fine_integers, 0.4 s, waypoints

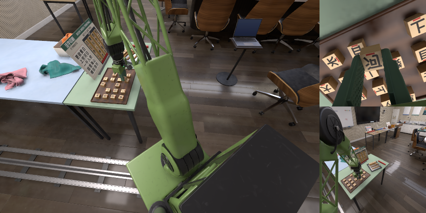R 679 -17 64, 0 0 -100, -65 76 0, 27. Base. Camera -2 154 669, 47 -33 -82, -57 -82 0
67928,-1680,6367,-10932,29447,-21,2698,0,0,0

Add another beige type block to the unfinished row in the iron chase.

76703,-7377,6915,-3832,31216,49,2100,-4,13,-1
